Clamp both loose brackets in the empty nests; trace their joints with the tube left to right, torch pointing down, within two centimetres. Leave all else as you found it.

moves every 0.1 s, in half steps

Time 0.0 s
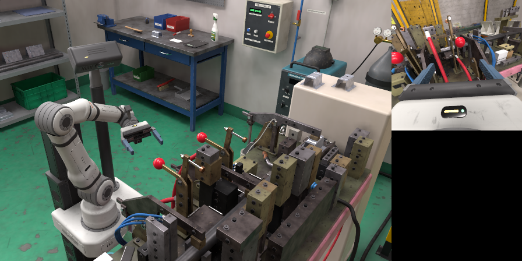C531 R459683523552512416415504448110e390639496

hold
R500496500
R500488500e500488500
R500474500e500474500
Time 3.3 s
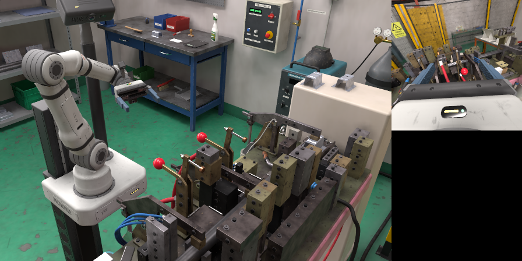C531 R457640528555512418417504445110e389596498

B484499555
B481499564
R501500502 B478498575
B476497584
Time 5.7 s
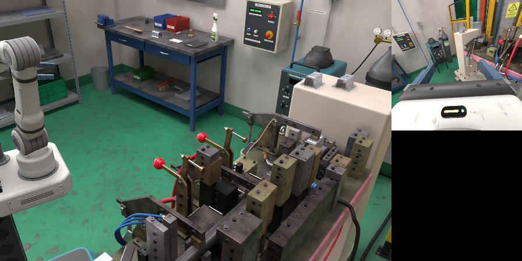C531 R350640606595512529528504404110e359596531

B491476519
B495476513
R503500497500502500500 B499477508
hold
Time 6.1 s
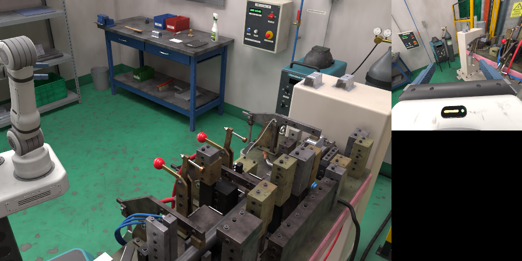C531 R345640605594512531531504405110e356596530

R503500500
hold
hold
hold
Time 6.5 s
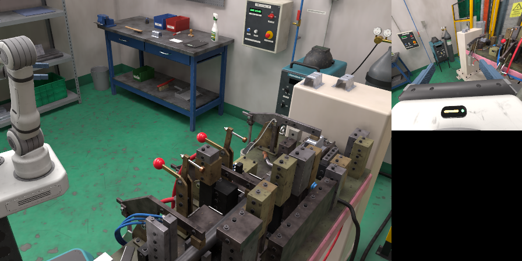C531 R345640605594512531531504405110e355596530

hold
hold
hold
hold
hold
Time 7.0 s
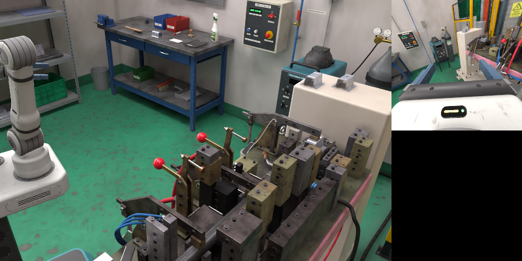C531 R345640604594512531531504405110e355596530

R511494504500512503470 B500500500
R525488508497528505500
R537482511496542508500
R552480519496550511500
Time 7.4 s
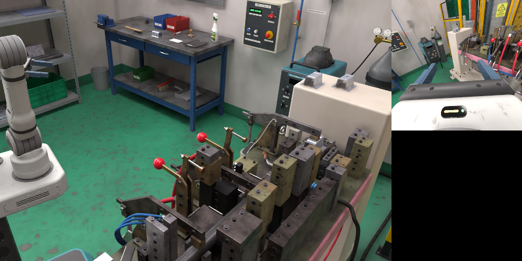C531 R349638605598516513513503401097e347594530

R568480522497554513500
R572480515497556513500
R580482509499556511500
R590484506502554512500
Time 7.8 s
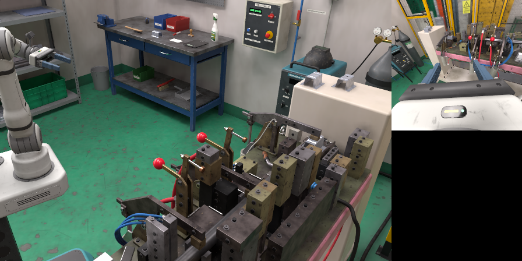C531 R365634609593525474473501404080e335592538

R598486499502554512500
R602486488503554510500
R603490480505550509500
R602492473505546509500
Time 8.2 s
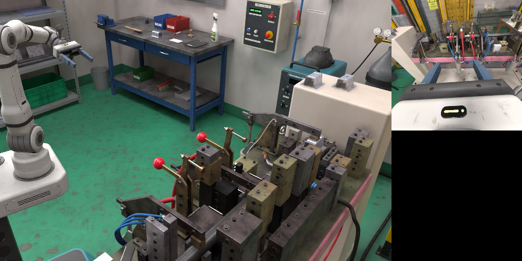C531 R387632607574533441438499421080e332591551

R600492464506544508500
R599494457506542508500
R596496449508540506500
R592498442507540505500
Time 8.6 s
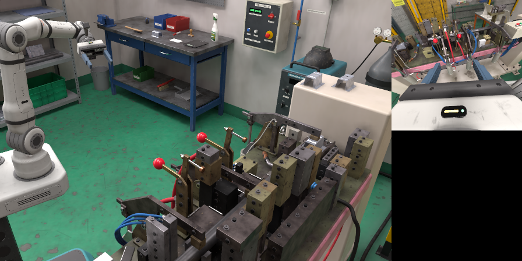C531 R407631598550541424417498444080e337592560

R586498434507538505500
R582498430507536505500
R577498424507534502500
R573500419506534501500
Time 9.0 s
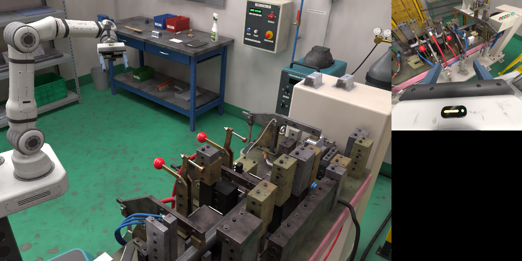C531 R425631583526546415405497469080e346593565

R569500414507532502500
R564502411507530502500
R557502406507530499500
R552502403507530499500
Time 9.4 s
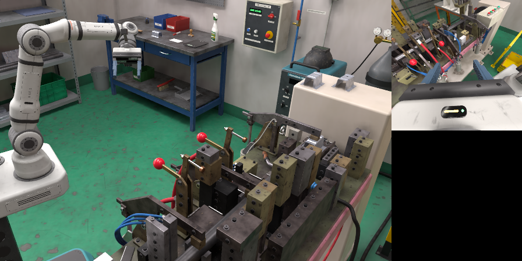C531 R438631565506551414400497492080e356595566

R547502399506528501500
R540504397506528501500
R533504395506528498500
R529504393506526498500
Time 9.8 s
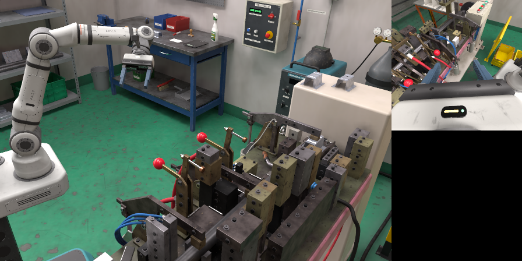C531 R447632543487555418401497513080e366598562

R523506393504526499500
R517506392504526499500
R510506390506526498500
R505504387505524496500
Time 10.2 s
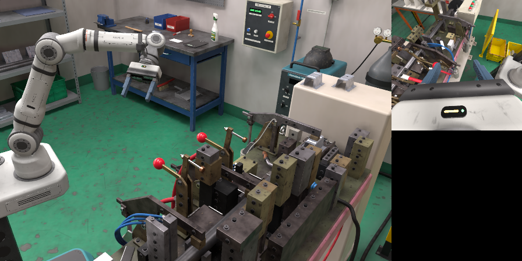C531 R451633521473559424405496531080e374600555

R498504388505524496500
R495506390503524497500
R489506390503524497500
R483506392503522497500
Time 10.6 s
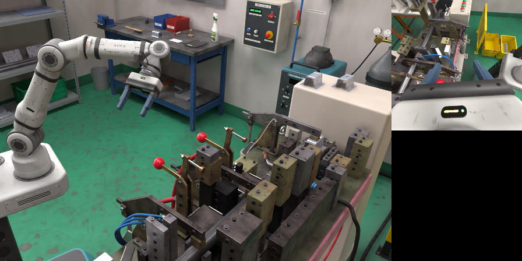C531 R450635497461562432412497548080e380603546

R476506393505522496500
R472508394505522496500
R468508392502522496500
R465508394502522496500
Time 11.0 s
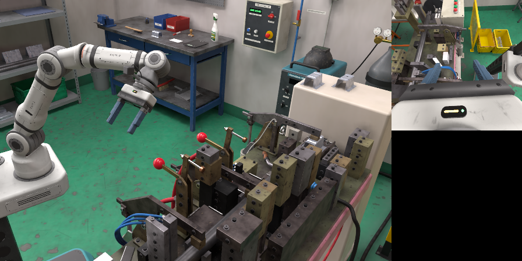C531 R444636474452565441421497562080e383607535

R457506398502522496500
R453506399502520496500
R447508401502520496500
R444508404502520496500
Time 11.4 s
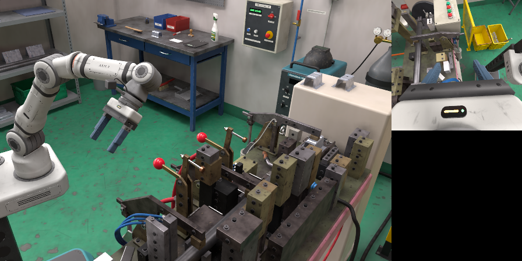C531 R434638453446568451432498573080e384610524

R440508409502520496500
R441508416502518496500
R450506433500516497500
R463502452499512498500
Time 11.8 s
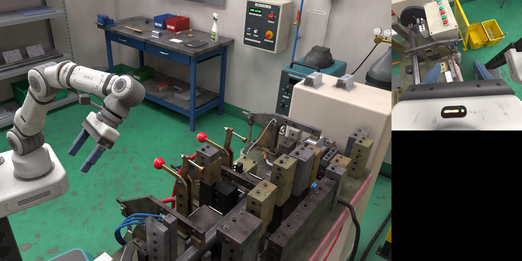C531 R422640435442570459442499582080e382613514

R481502477
hold
hold
hold
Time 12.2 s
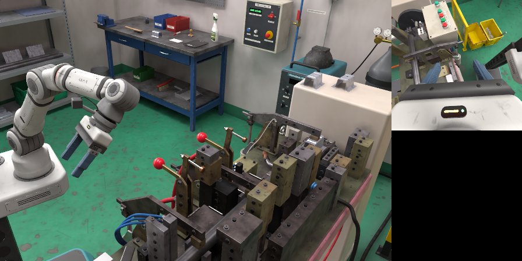C531 R420640433441570461444500583080e382613512

R496500495
B501500503
B503500503
B505500503
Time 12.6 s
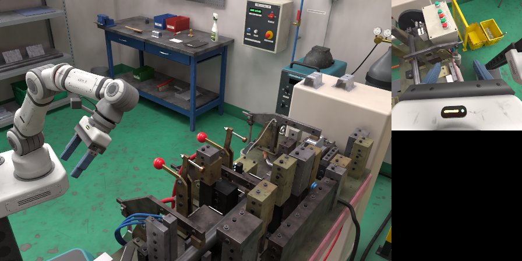C531 R419640432441570461444500583080e382613512

B508500504
B510500504
B513500505
B515500506
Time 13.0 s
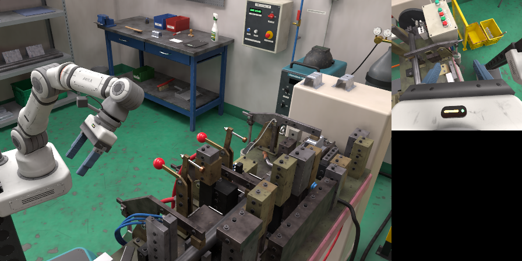C531 R423640435441570460444500583080e385613514

B517500507
B519500508
B522500509
B524501510
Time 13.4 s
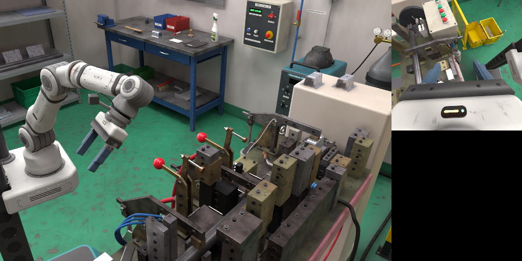C531 R430640439441570460444500583080e392613519

B526501511
B528501511
B530501511
R501500502 B532501511
